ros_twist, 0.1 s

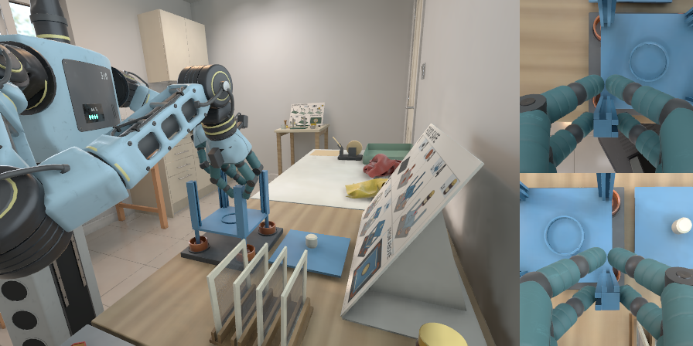R 442 -133 174, 19 35 -91, 88 -47 1, 0, tips 19 -8 130, 19 9 129, -19 16 131, -19 -15 131. L 397 13 173, 35 -18 -92, -47 -88 -1, 0, tips 19 7 129, 19 -10 129, -19 -16 131, -19 16 131. Base. Camera 459 -677 349, 4 96 -26, 100 -6 -6

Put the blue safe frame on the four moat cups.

right_twist: {linear: {x: 0.000, y: 0.000, z: 0.000}, angular: {x: 0.00, y: 0.00, z: 0.00}}
right_gripper: {position: 0.000}
right_thumb: {thumb_x: 0.000, thumb_y: 0.034, thumb_z: -0.012}
right_index: {index_x: 0.000, index_y: -0.045, index_z: -0.023}
right_middle: {middle_x: 0.000, middle_y: -0.046, middle_z: -0.018}
right_ring: {ring_x: 0.000, ring_y: 0.049, ring_z: -0.019}
left_twist: {linear: {x: 0.000, y: 0.000, z: 0.000}, angular: {x: 0.00, y: 0.00, z: 0.00}}
left_gripper: {position: 0.000}
left_thumb: {thumb_x: 0.000, thumb_y: -0.037, thumb_z: -0.016}
left_index: {index_x: 0.000, index_y: 0.058, index_z: -0.026}
left_middle: {middle_x: 0.000, middle_y: 0.056, middle_z: -0.025}
left_ring: {ring_x: 0.000, ring_y: -0.061, ring_z: -0.026}
cmd_vel: {linear: {x: 0.000, y: 0.000}, angular: {z: 0.00}}
